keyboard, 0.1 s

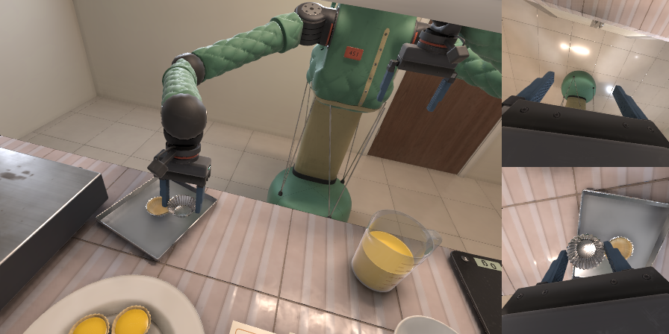R -106 462 431, -3 98 -17, -99 0 15, 67. L 409 235 617, 0 100 0, -97 0 23, 110. Camera 540, 7 62 79, 99 -11 0

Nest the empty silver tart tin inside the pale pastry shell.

R> a11 w7 x2
